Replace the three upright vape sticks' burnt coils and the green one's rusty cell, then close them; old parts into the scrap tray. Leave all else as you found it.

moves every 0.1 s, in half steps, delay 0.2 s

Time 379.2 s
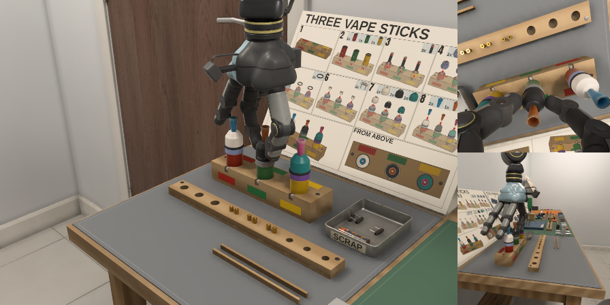C524 R512582449500600500462500593029t500472676i530620661m500524678r470625657e485431372

R500500500500580500500t500508498i500493506m500488496r500493506
R500500500500592500500t500509498i500492506m500488496r500492506
R500498500500598500500i500491506r500492506
R500498500500600500500i500494504r500492506
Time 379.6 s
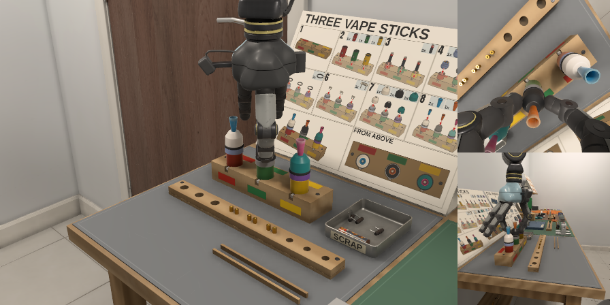C524 R512582449500600500520500598026t500474675i530615665m500523677r470617663e478430377

R500500500500602500500r500492505
R500500500500602500500i500502499r500492505
R500498500500602500500r500492505
R501500498500600500500r500492505
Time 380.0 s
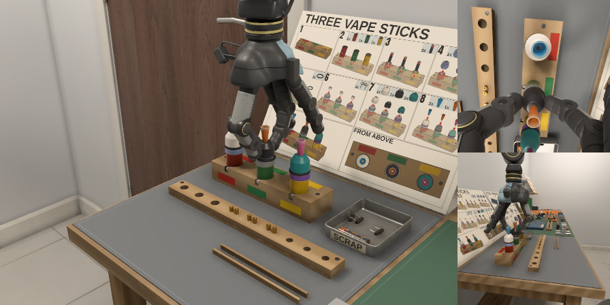C524 R512582449500600500583500556026t500474676i530605673m500523677r470607670e470429382

R501500498500584500500
R500498500500564500500t500507498m500489497r500497501
R500498500500534500500t500503499i500499500m500495499r500501499
R500500500500506500500t500499500m500500499r500504498
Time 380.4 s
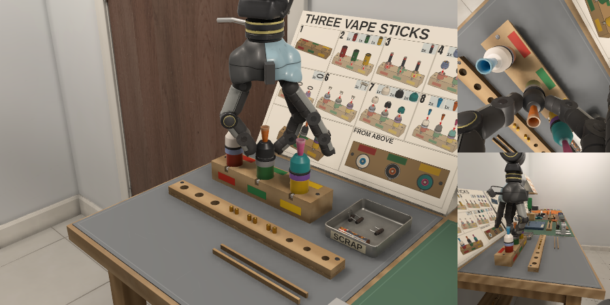C524 R512582449500600500600500495026t500474676i530607671m500523678r470599675e463430387

R500500500500476500500m500501500
R500500500500454500500t500499500
R499498497501430498500t500499500
R499498497500410500500t500497500i500506496m500502500
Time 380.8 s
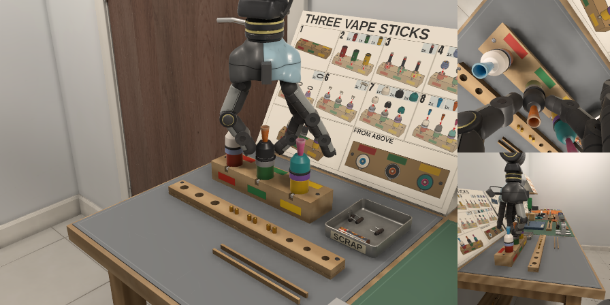C524 R512582449500600500600500508030t500473676i530601675m500526678r470603673e464429386

R501500498500400500500t500493500i500508495m500506500r500505497
R500502500500398500500t500494500i500515490m500507500r500512492
R498500499500398500500t500496500i500520486m500504500r500513491
R498498499500398500500i500516488r500512491
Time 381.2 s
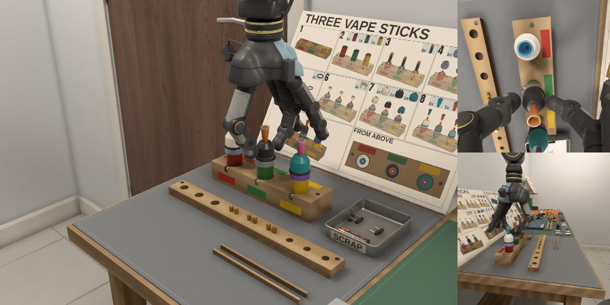C524 R512582449500600500569500573040t500468676i530605672m500530678r470608670e472429381

R501500498500400500500i500508494r500511491
R500500500500404500500t500501500i500509492m500499500r500509493
R500500500500414500500t500504500m500496500
R500500500500428500500t500505500m500492500
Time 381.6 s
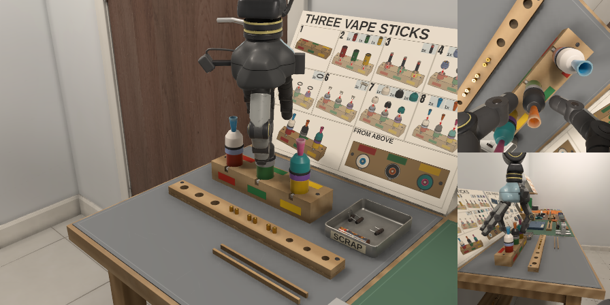C524 R511582449500600500499500600042t500466676i530619662m500532678r470622659e480430375

R500500500500450500500t500505500i500504496m500495500
R500500500500470500500t500505500m500495500
R500500500500492500500t500505500m500496500
R503500499500510500500t500501500m500498500
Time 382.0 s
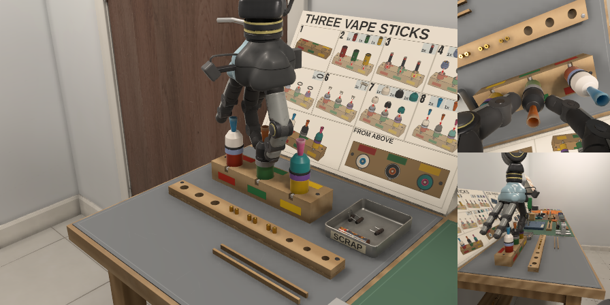C524 R511582449500600500459500591031t500471676i530621660m500525678r470625657e485431372

R500500500500534500500t500503499i500502498m500494498r500498502
R500500500500558500500t500506498i500499501m500489496r500494505
R500500500500578500500t500508497i500495504m500487495r500493506
R500500500500590500500t500509497i500493505m500487496r500493506
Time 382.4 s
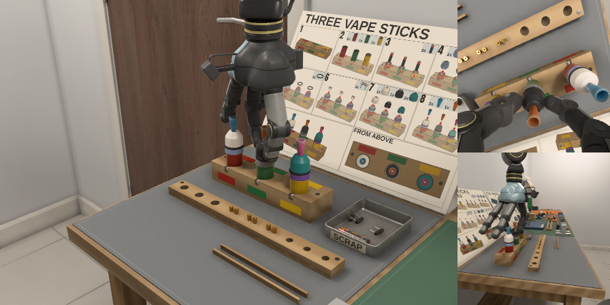C524 R512582449500600500482500598027t500473676i530619662m500523678r470623659e482431374

R500498500500596500500i500492506r500492506e469496520
R500498500500600500500i500492505r500492506
R501498498500602500500i500492505m500487496r500492506
R500498500500602500500r500492505
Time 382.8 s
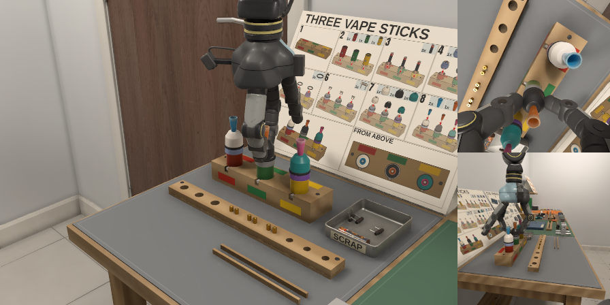C524 R512583449500600500552500586026t500474675i530611668m500523678r470613667e475430379

R500500500500602500500i500493504r500495503
R501500498500602500500
R500498500500588500500i500495503r500496502
R500498500500568500500
